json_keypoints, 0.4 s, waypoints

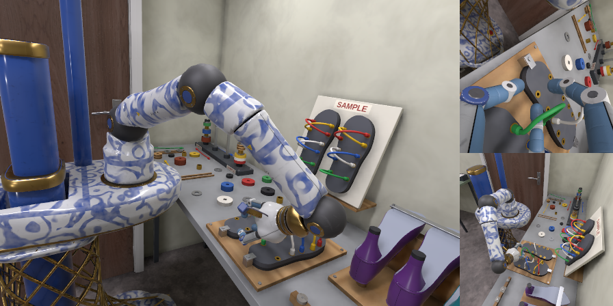R 299 -304 83, -3 83 -56, 86 31 41, 34, tips 0 -26 147, 21 12 146, -21 13 147. Base. Camera -59 -765 451, 50 82 -29, 86 -49 9
{"arm": {"points": [302.8, -402.8, 150.1, 276.1, -311.9, 71.6, 322.5, -295.1, 93.9], "thumb": [0.0, -25.9, 146.6], "index": [21.4, 12.4, 146.5], "middle": [-21.1, 12.8, 146.8]}, "base": [0.0, 0.0, 0.000]}

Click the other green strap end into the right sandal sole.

{"arm": {"points": [307.4, -437.7, 163.3, 277.3, -348.2, 83.0, 330.9, -328.8, 108.9], "thumb": [0.0, -28.3, 146.6], "index": [24.3, 14.2, 146.5], "middle": [-28.0, 15.7, 146.8]}, "base": [0.0, -0.1, 0.000]}
